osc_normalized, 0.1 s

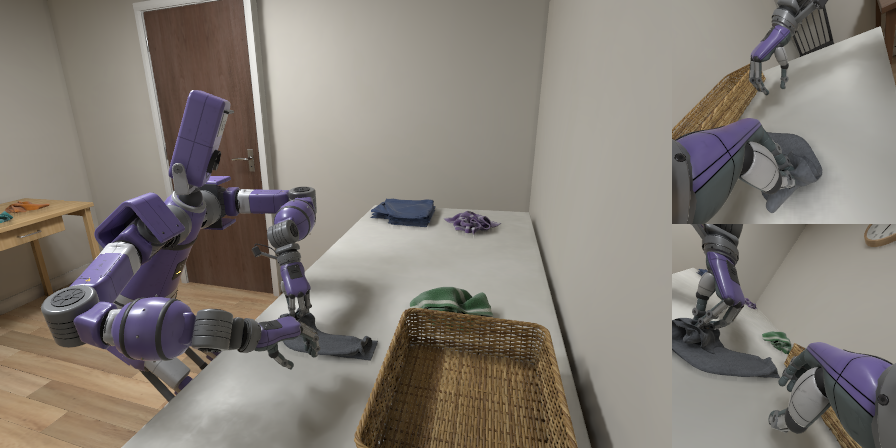R 557 -343 853, 29 29 -91, 64 64 41, 36, tips 15 21 125, 21 72 125, 4 73 125, -13 73 121. L 476 -140 832, -4 5 -100, -60 79 7, 0, tips 16 -37 126, 21 -52 126, 2 -49 124, -13 -47 121. Base. Camera 838 -1069 1393, -23 93 -30, 97 23 -5

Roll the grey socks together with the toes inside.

[0.000, 0.000, 0.000, 0.000, 0.000, 0.000, 0.23, 0.000, 0.000, 0.000, 0.000, 0.000, 0.000, 0.000, 0.000, 0.000, 0.000, 0.000, 0.000, 0.020, -0.013, 0.006, 0.033, 0.023, 0.053, 1.00, 0.000, 0.000, 0.000, 0.000, 0.000, 0.000, 0.000, 0.000, 0.000, 0.000, 0.000, 0.000, 0.000, 0.000, 0.000]
